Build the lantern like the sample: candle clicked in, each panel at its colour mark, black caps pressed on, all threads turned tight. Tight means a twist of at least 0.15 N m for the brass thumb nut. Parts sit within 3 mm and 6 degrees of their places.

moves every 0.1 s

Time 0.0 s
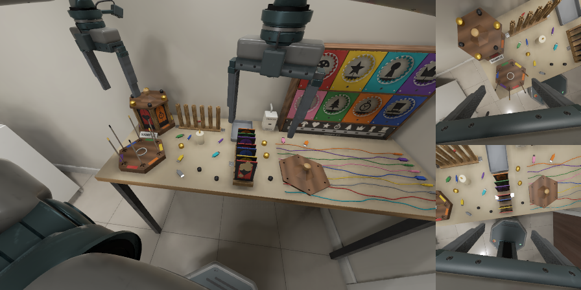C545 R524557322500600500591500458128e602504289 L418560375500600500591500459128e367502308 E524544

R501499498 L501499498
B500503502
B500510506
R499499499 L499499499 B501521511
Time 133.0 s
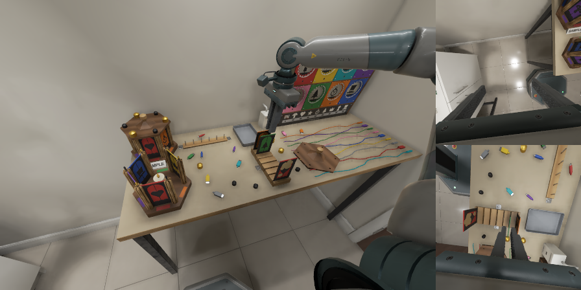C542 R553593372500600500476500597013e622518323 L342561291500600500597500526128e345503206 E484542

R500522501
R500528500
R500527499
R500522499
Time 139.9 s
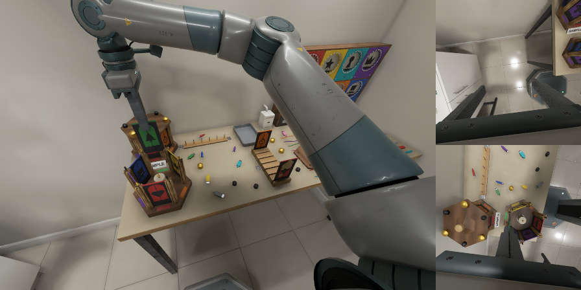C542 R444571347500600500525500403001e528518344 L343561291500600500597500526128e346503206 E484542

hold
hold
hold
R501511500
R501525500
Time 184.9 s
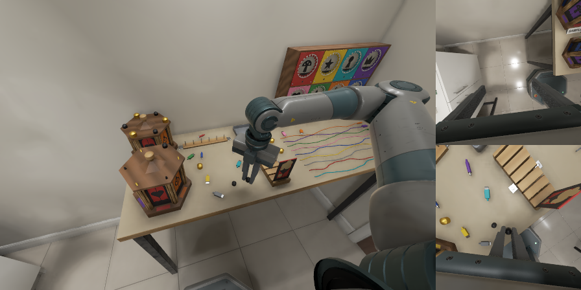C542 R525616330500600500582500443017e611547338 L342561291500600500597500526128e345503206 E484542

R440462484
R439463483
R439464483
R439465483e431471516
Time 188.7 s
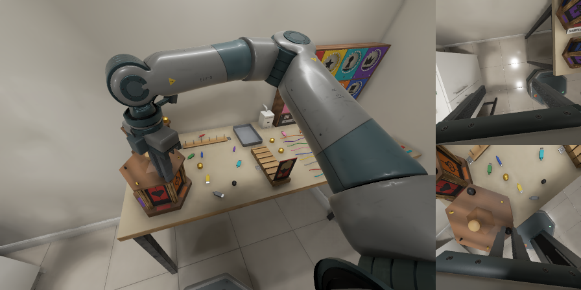C542 R463591316500600500582500443017e541524350 L343561291500600500597500526128e346503206 E484542

R501500499
R501499499
R501498499
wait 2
R501498499500500500511
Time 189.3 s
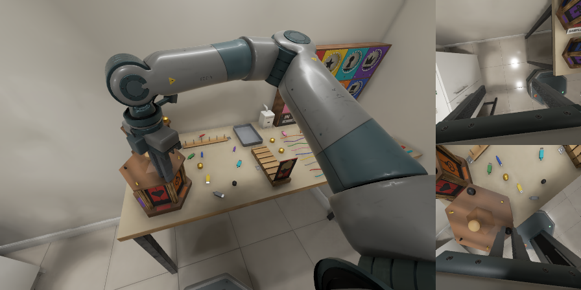C542 R463591316500600500582500443017e541524349 L343561291500600500597500526128e346503206 E484542

hold
hold
hold
R501497500
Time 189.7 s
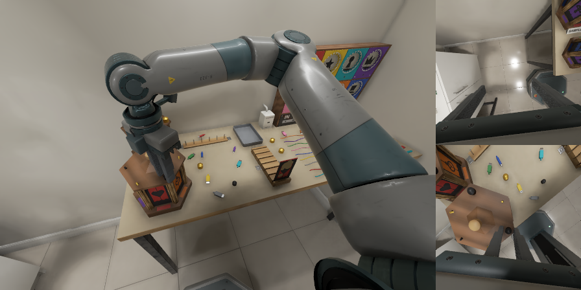C542 R463591316500600500582500443028e541524349 L343561291500600500597500526128e346503206 E484542

R501484500
R503470500500499500500
R514462504500496500500
R527464508500493500500
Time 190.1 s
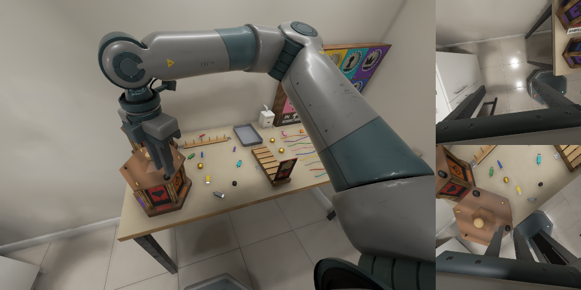C542 R465582316500600500583500444028e543520348 L343561291500600500597500526128e346503206 E484542

R541487514500489500500e542500504
R550511518500487500500
R554532520500485500500
R556541520500485500508
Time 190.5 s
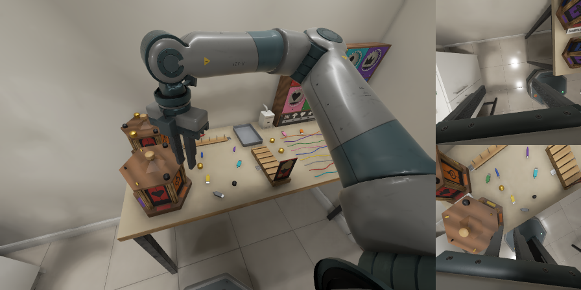C542 R480586322500600500590500457028e557523350 L343561291500600500597500526128e346503206 E484542

R556545520500484500500
R556546520500484500500
R556546519500484499500e559538497
R555546519500485499500
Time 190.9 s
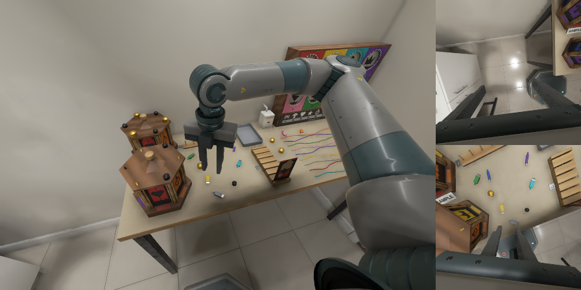C542 R497600328500600500596500473036e577536351 L343561291500600500597500526128e346503206 E484542

R553545519500485499500
R550542518500486500500
R543535515501488500500
R534527511501491500500
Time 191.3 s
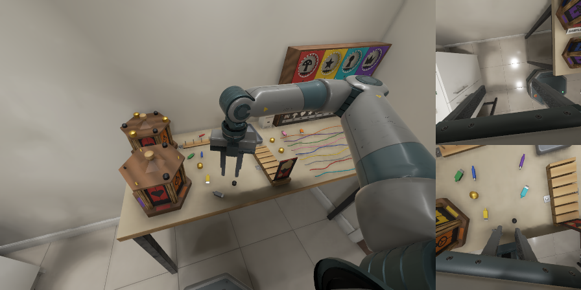C542 R512613334500600500599500488036e595547346 L343560291500600500597500526128e345503206 E484542

R521516507
R511508503
hold
hold
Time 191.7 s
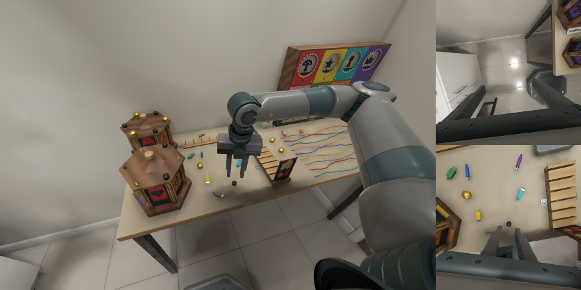C542 R516616335500600500600500491036e600550344 L342561291500600500597500526128e346503206 E484542

hold
R502506501
R502513502
R502520502e500510500
R501523501
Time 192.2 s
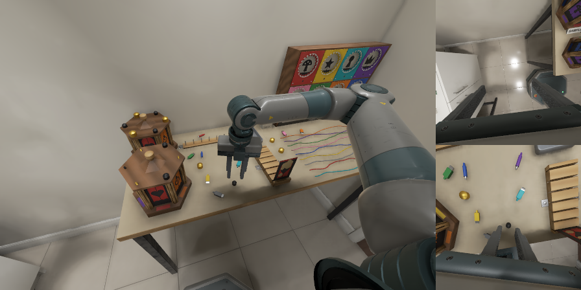C542 R516619336500600500600500491036e600552344 L342561291500600500597500526128e345503206 E484542

R501524500
R501524500
R501521500
R501516499
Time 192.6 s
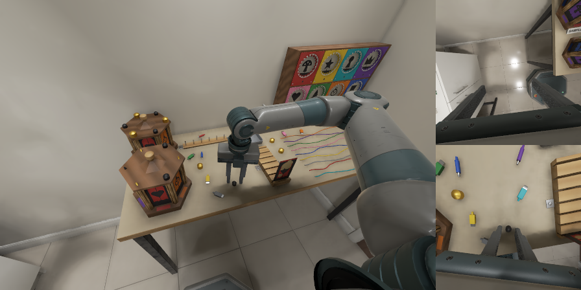C542 R516628336500600500600500491036e600557344 L342561291500600500597500526128e345503206 E484542

R501511499
R501507499
R501504500
hold
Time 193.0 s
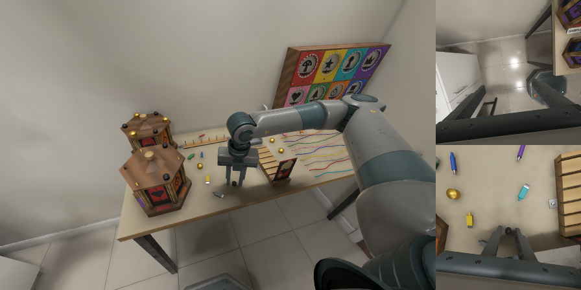C542 R516631336500600500600500491036e600559344 L342561291500600500597500526128e345503206 E484542

hold
R501500499500500500464
R501499499
hold
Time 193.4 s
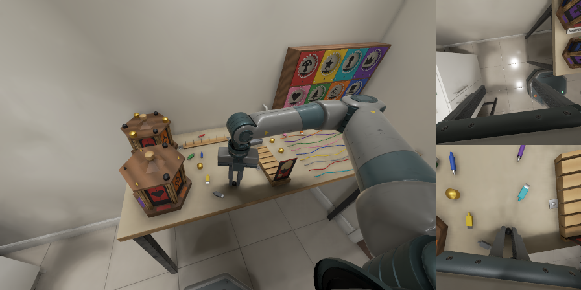C542 R516631336500600500600500491017e600559344 L342561291500600500597500526128e345503206 E484542

hold
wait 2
R498485499
R493471498
R482456497
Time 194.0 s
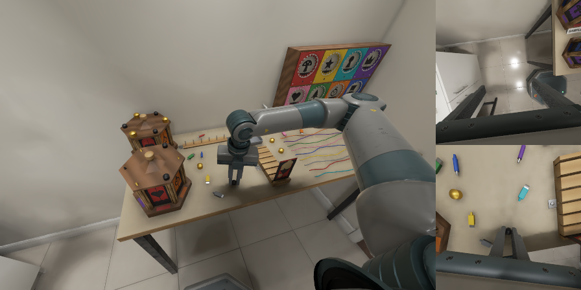C542 R515627336500600500600500491017e600557345 L342561291500600500597500526128e345503206 E484542

R470449495e467468513
R460446493e456464515
R454446492e448463514
R451448491e444463511
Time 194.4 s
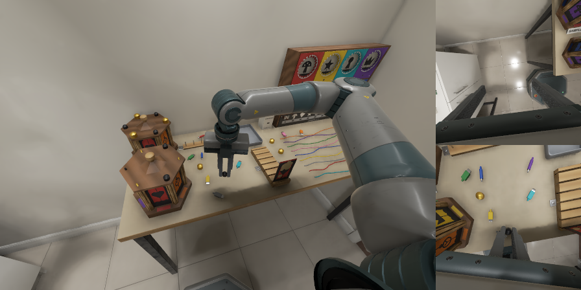C542 R504612335500600500600500491017e588547349 L342562291500600500597500526128e345504206 E484542

R450448491
R450448491
R449449491
R447452491
